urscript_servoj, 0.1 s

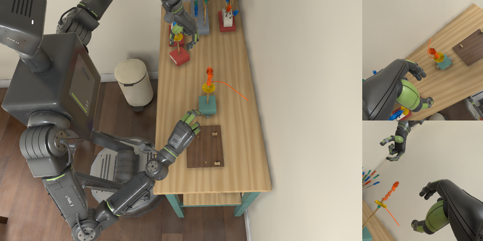R joints 7 39 -26 117 121 -11 -80, 464 -68 240, 59 67 -44, 29 33 90, 59, tips 15 10 124, 24 84 125, 6 84 125, -10 40 66, -21 39 59. L joints 118 51 -96 109 98 -90 58, 429 200 365, -35 0 -94, -94 1 35, 50, tips 15 -15 125, 24 -79 125, 6 -79 125, -10 -41 66, -21 -39 60. Torso joints 456. Base. Camera 471 -515 1056, -6 48 -87, 100 -2 -8
servoj([0.1273, 0.6731, -0.4554, 2.0504, 2.1061, -0.1954, -1.3913]) # right
rq_move(98) # right
set_thumb([0.015, 0.010, 0.124]) # right
set_index([0.024, 0.084, 0.125]) # right
set_middle([0.006, 0.084, 0.125]) # right
set_ring([-0.010, 0.040, 0.066]) # right
set_little([-0.021, 0.039, 0.059]) # right
servoj([2.0511, 0.8851, -1.6748, 1.9001, 1.7030, -1.5728, 1.0043]) # left
rq_move(123) # left
set_thumb([0.015, -0.015, 0.125]) # left
set_index([0.024, -0.079, 0.125]) # left
set_middle([0.006, -0.079, 0.125]) # left
set_ring([-0.010, -0.041, 0.066]) # left
set_little([-0.021, -0.039, 0.060]) # left
set_torso([0.456])
set_base([0.000, 0.000, 0.0000])

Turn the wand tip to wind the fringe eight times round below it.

servoj([0.1372, 0.6574, -0.4400, 2.0233, 2.1206, -0.2524, -1.3987]) # right
rq_move(106) # right
set_thumb([0.016, 0.014, 0.124]) # right
set_index([0.024, 0.082, 0.125]) # right
set_middle([0.006, 0.083, 0.125]) # right
servoj([2.0470, 0.8709, -1.6801, 1.8893, 1.6878, -1.5693, 1.0358]) # left
rq_move(149) # left
set_thumb([0.015, -0.021, 0.125]) # left
set_index([0.024, -0.074, 0.125]) # left
set_middle([0.006, -0.074, 0.125]) # left
set_base([0.000, 0.000, 0.0001])
